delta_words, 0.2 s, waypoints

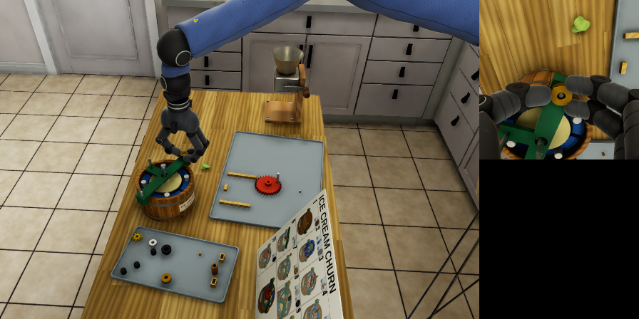R -157 834 932, 0 100 -1, 96 0 -29, 13, tips 0 -20 158, 15 15 160, -15 17 160. Base. Camera 947, 1 67 74, 100 -1 0

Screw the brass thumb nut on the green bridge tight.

R right 1 down 1 cw 26 close 13t500506497i500496498m500495498 B500500500
